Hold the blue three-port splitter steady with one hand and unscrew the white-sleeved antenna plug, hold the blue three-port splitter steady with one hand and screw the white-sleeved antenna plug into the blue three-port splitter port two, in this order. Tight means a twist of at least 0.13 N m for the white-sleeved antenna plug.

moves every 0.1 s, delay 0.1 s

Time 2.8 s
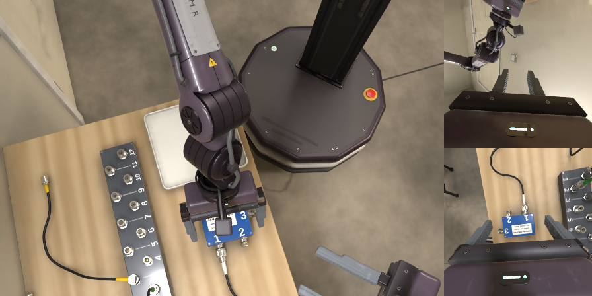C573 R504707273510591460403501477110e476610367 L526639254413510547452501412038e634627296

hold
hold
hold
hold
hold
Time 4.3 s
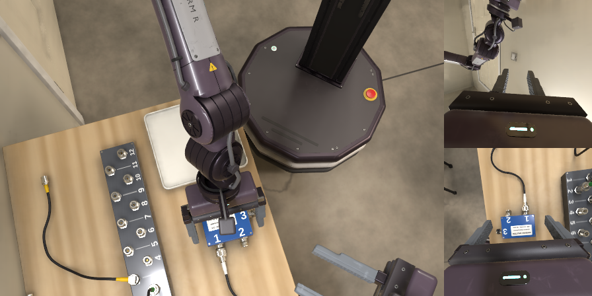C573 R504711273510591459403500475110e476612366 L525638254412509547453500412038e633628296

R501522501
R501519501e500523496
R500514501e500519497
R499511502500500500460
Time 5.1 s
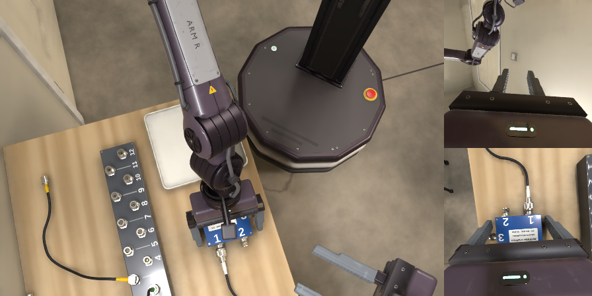C573 R505724273510591459403500474102e477622364 L525638254412509547452500412038e633628296

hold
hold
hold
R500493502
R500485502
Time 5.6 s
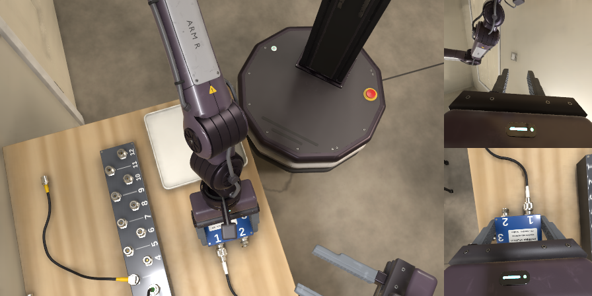C573 R505723273510591459403500474089e477622364 L525638254412509547453500412038e633628296

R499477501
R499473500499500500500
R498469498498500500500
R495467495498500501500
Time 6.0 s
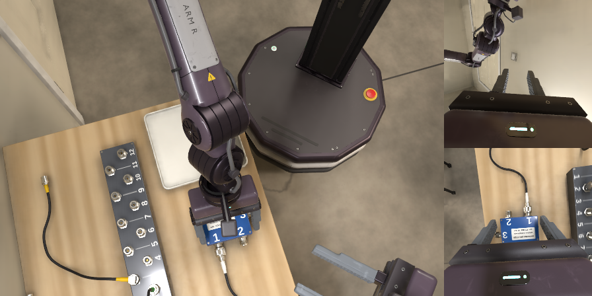C573 R504712272510590458403499475091e475615367 L525638255412509547452500412038e634628296

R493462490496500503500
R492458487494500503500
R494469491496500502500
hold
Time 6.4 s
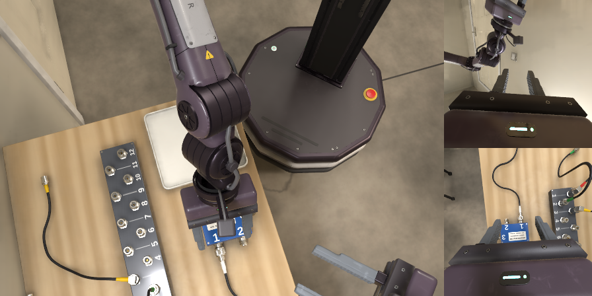C573 R501696267507588452403494475070e475608369 L525638254412509547452500412038e633628296

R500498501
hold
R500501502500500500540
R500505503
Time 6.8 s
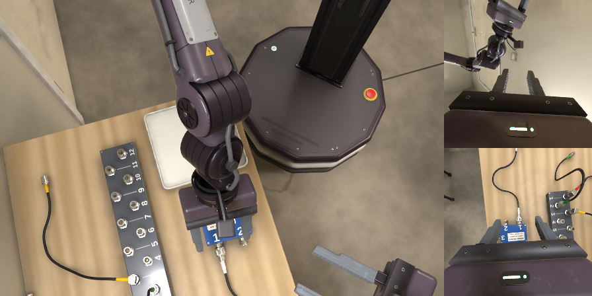C573 R501696267507588452403494475070e475608369 L525638254412509547453500412038e633628296

R501510504501500499500
R501513506502500499500
R503517508502500499500
R504521510503500498500
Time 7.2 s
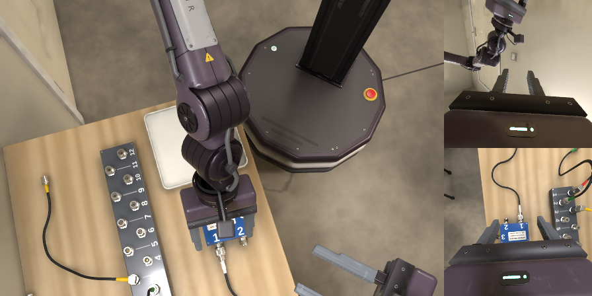C573 R502701268508588454403495475085e475610368 L525638254412509547453500412038e633628296

R504523511504500498500
R504524510503500498500
R503525508502500498500
R501525505
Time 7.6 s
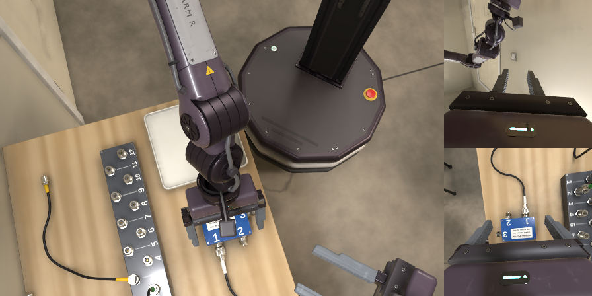C573 R504713272511591459403500475110e475617366 L525638254412509547453500412038e633628296

R500522502
R500519501
R500515502
R500511502
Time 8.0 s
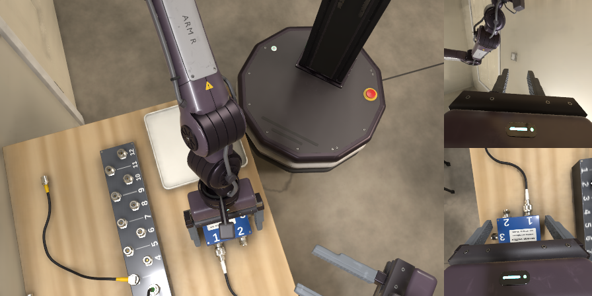C573 R504722273511591459403500475110e476622365 L525638254412509547453500412038e633628296

R500507502500499500460
hold
hold
hold
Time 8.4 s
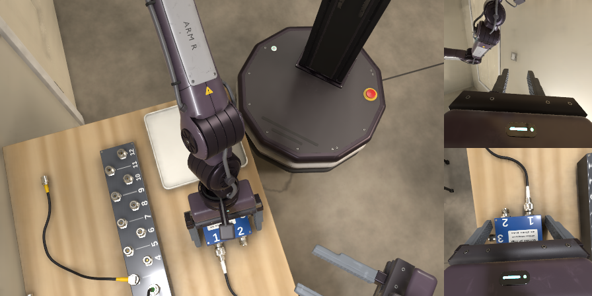C573 R504724273511591459404500474097e476624365 L525638254412509547452500412038e633628296

hold
hold
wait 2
R499495501
R499490501
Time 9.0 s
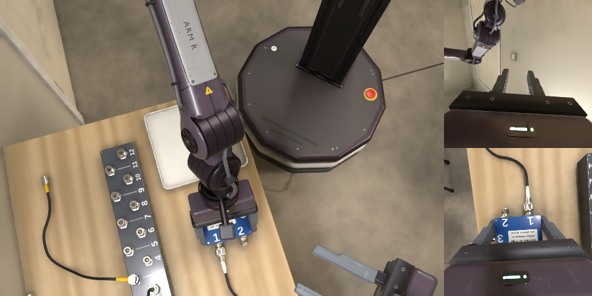C573 R504724273511591459403500474089e476624365 L525638254412509547453500412038e633628296

R500485501
R501483502
R500483501
R499485501
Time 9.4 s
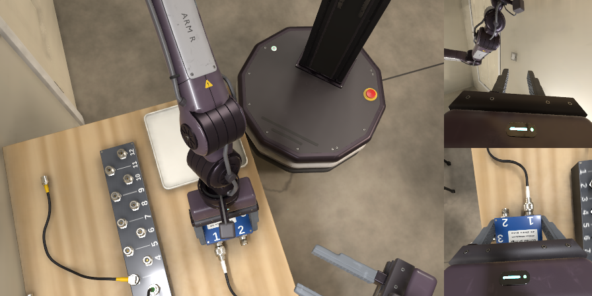C573 R504718273511591459403500474089e475620366 L525638254412509547452500412038e634628296

hold
R500496501
hold
hold
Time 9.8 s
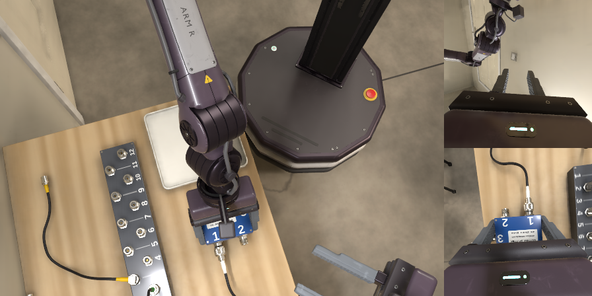C573 R504716272511591459403500474089e475619366 L525638254412509547452500412038e634628296

hold
R499491501499500501500
R498483499498500501500
R496476497497500501500
R495472495497500501500e502487501
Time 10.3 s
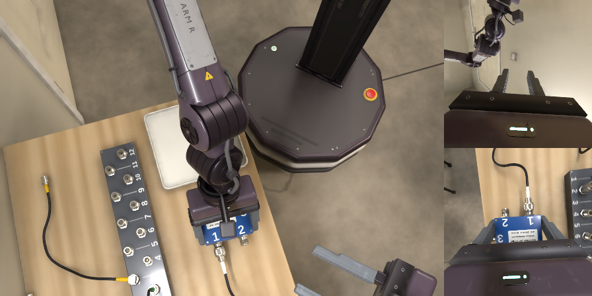C573 R503711272510590458403499474089e474616367 L525638254412509547452500412038e634628296

R494467492496500502500e504483501
R493463489495500503500
R492459487494500503500
R490454485493501503500
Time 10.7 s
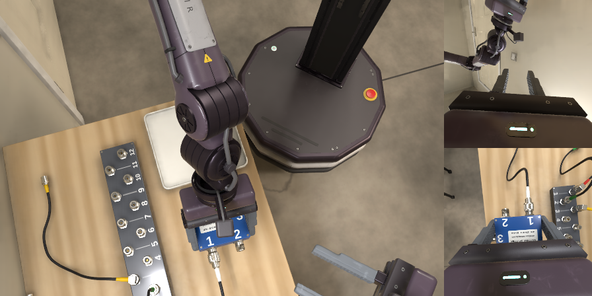C573 R501697267507588452404494474089e475607369 L525638254412509547452500412038e634628296

R488452483492501504500
R487451480491500505500
R486452478491499505500
R486453477490499505500
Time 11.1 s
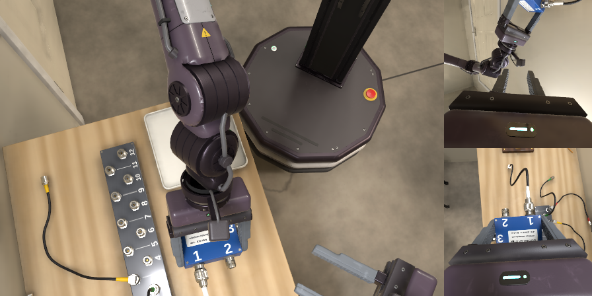C573 R495676258501581442404484476089e477600371 L525638254412509547452500412038e634628296

R488456481489494507500
R490459487489488510500
R491465498493482510500
R493471508498477509500
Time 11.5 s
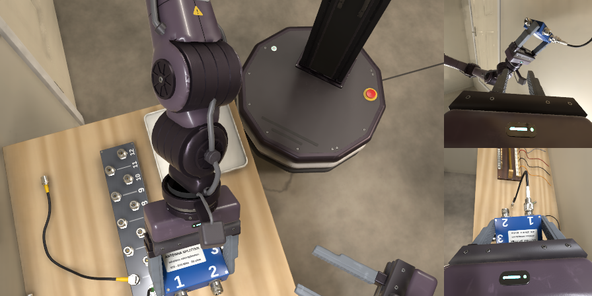C573 R491660250500573432409471470089e477596373 L525639254412509547452500412038e634628296

R493476518501476508500
R494480526502476507500
R495485533503478507500
R497489537503480506500
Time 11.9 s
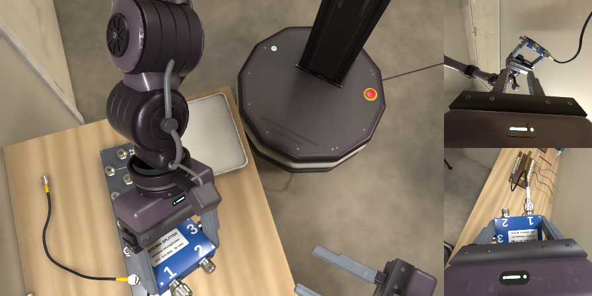C573 R488649258516574435433460437089e472589383 L525638254412509547452500412038e634628296

R499493536502484505500
R500496533501488504500
R501497529501493502500
R502498524501496501500
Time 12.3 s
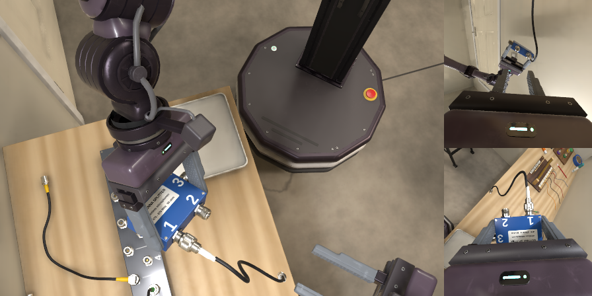C573 R487646273524577442452457424089e468586393 L525638255412509547452500412038e633628296

R502499518
R501499513
R501499508
hold
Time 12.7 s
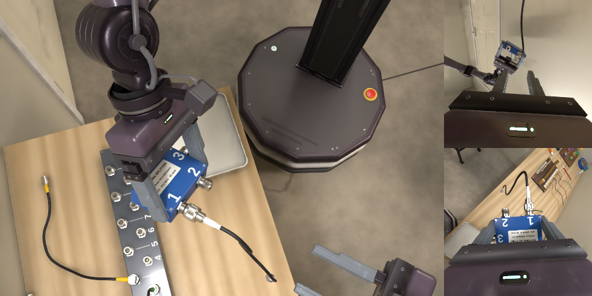C573 R488646279525578443454458422089e466585397 L525638254412509547452500412038e633628296

hold
hold
hold
hold
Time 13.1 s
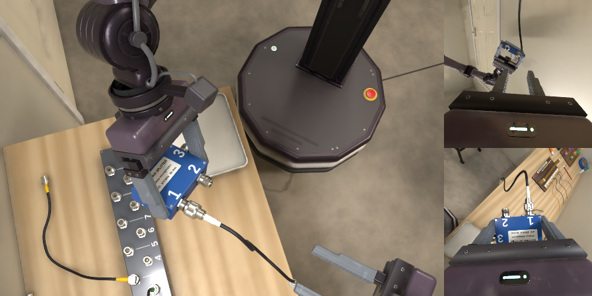C573 R488646279525578443454458422089e466585398 L525638254412509547452500412038e633628296

hold
hold
hold
hold
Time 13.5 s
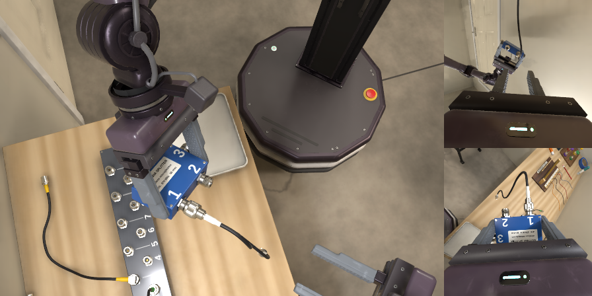C573 R488646279525578443454458422089e466585398 L525638254412509547452500412038e633628296

hold
hold
hold
hold
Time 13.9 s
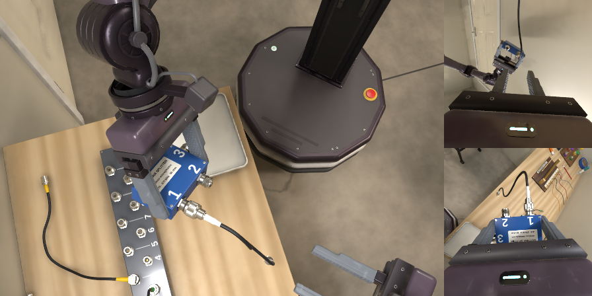C573 R488646279525578443454458422089e466585398 L525638254412509547452500412038e633628296

hold
hold
hold
hold
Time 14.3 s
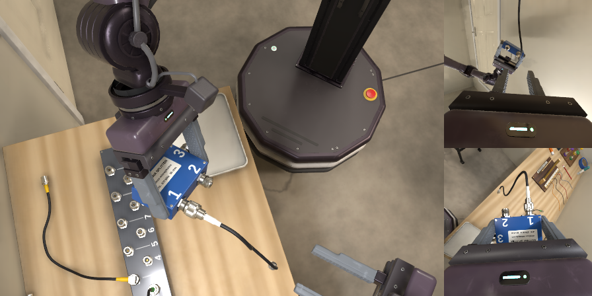C573 R488646279525578443454458422089e466585398 L525638254412509547452500412038e633628296

hold
hold
hold
hold
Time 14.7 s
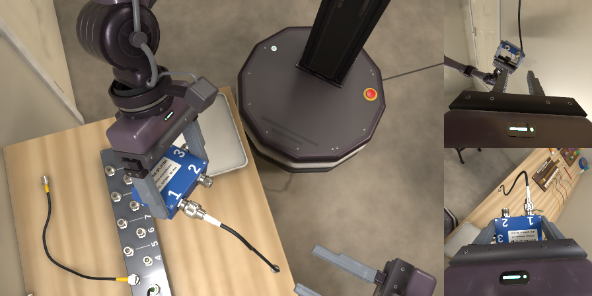C573 R488646279525578443454458422089e466585398 L525638254412509547452500412038e633628296

hold
hold
hold
hold
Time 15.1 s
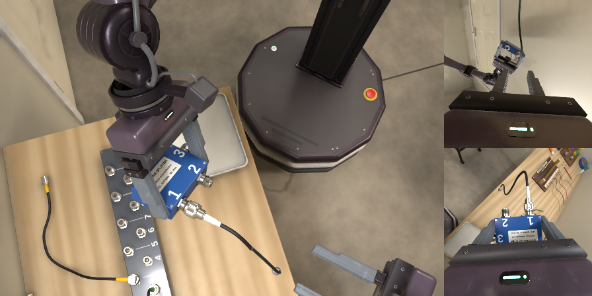C573 R488646279525578443454458422089e466585398 L525638254412509547452500412038e633628296

L492500506
L482501511
R500498502 L474502516
L470503517500500501500
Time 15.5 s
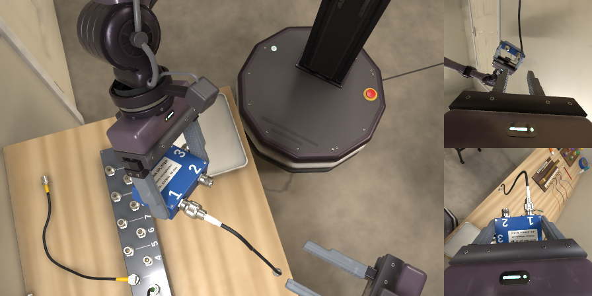C573 R488646279525578443454458422089e466585398 L521639256412509547452500412038e632628296

L465503520498500502500
L464503522492501504500
L468502520476502513500
L474501516461503522500
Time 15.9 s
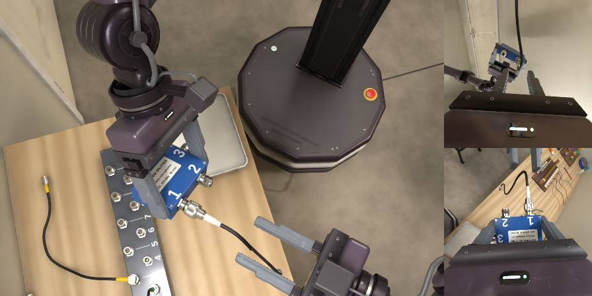C573 R488646279525578443454458422089e466585398 L506641264413509548451494413038e624630295

L480501513454504525500
L484500511452504526500
L486500510452505526500
L489500509452505526500
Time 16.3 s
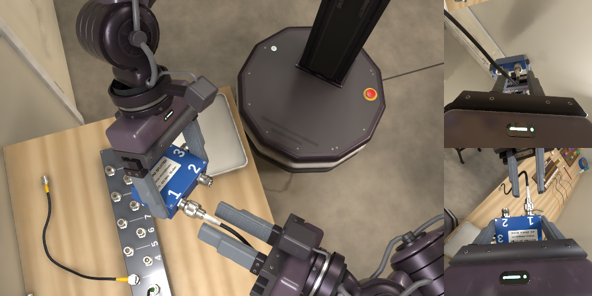C573 R488646280525578443454458422089e466585398 L496642270412509547462428442038e619628295

L491500507452504527500
L493500505452504527500
L496500504453505526500e481495502
L497499503454505525500e482496502
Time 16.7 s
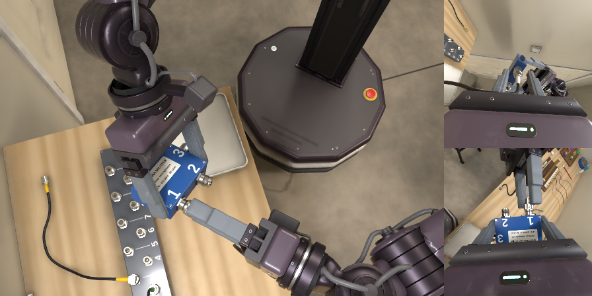C573 R488646280525578443453458422089e466585398 L491642272412508547501402520038e613624296

L498499504458504523500
L500498503465503520500
L501498502479502512500
hold
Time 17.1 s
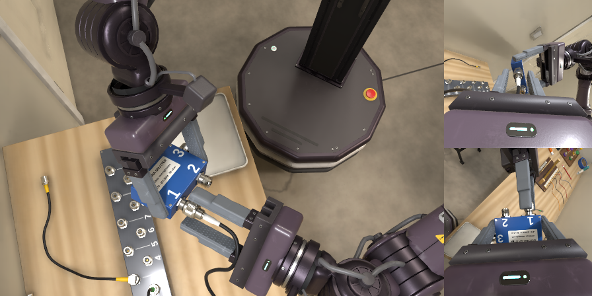C573 R488646280525578443453458422089e466585398 L490642273412508547529431566038e611623296

hold
hold
hold
hold
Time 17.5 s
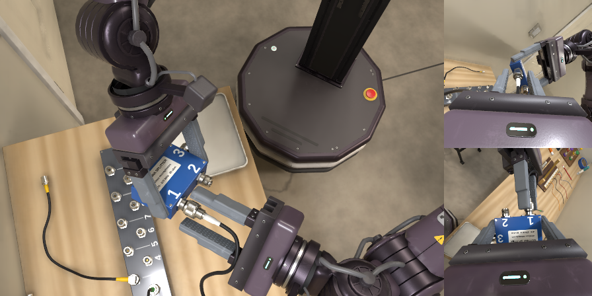C573 R488646280525578443453458422089e466585398 L490642273412508547532436570038e610623296

L502499502
L503498502
L502498502499500500500
hold
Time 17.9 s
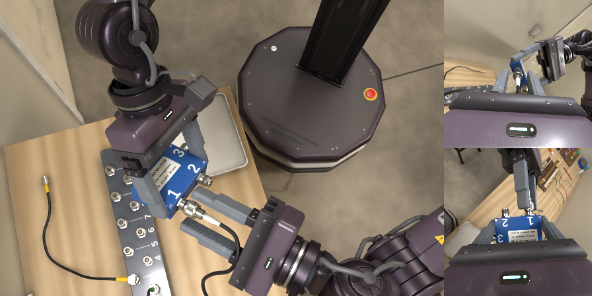C573 R488646280525578443453458422089e466585398 L490642273412508547532436570038e611622296

hold
hold
hold
hold
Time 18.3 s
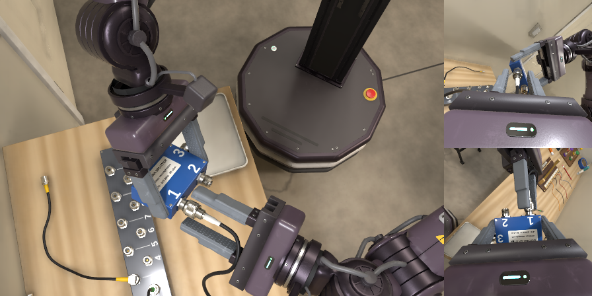C573 R488646280525578443453458422089e466585398 L490642273412509547532436570038e611622296

hold
hold
hold
hold
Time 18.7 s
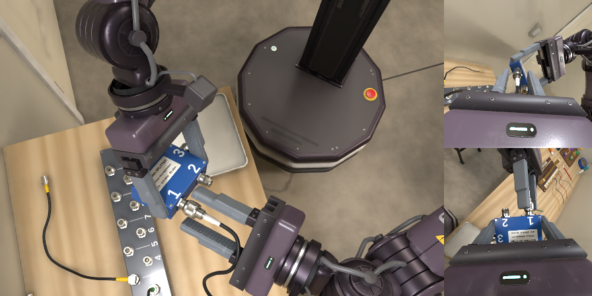C573 R488646280525578443453458422089e466585398 L490642273412509547532436570038e611622296

hold
hold
hold
hold
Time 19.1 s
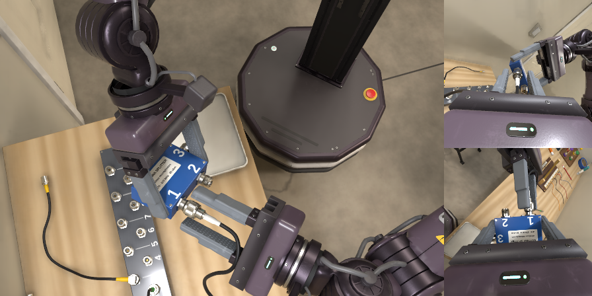C573 R488646280525578443453458422089e466585398 L490642273412509547532436570038e611622296

hold
hold
hold
L500499503500500500492
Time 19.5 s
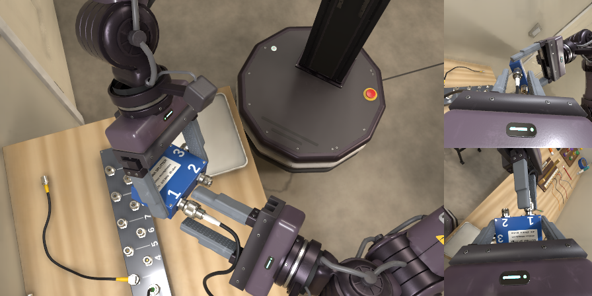C573 R488646280525578443453458422089e466585398 L490642273412509547532436570038e611622296

L499499504500500500462
L499498503
hold
L500499502
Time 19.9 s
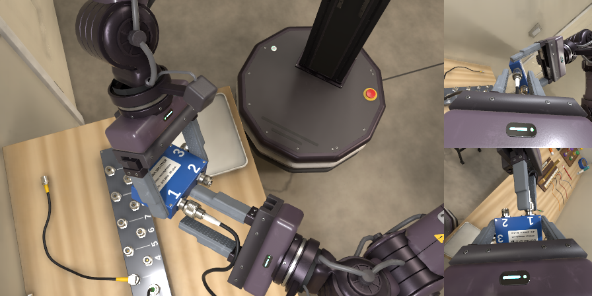C573 R488646280525578443453458422089e466585398 L490642273412508547532436570034e610622296

hold
hold
hold
hold
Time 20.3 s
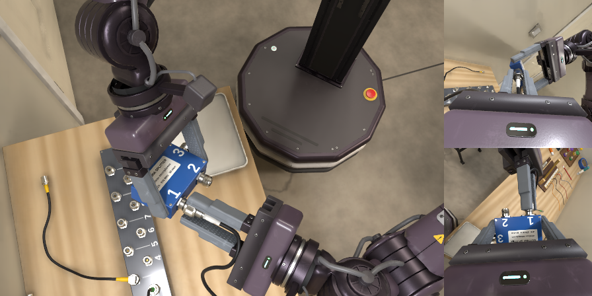C573 R488646280525578443454458422089e466585398 L490642273412508547532436570019e610622296

hold
hold
L501499503521498488500
L501500502543496477500
L501500502551495472500
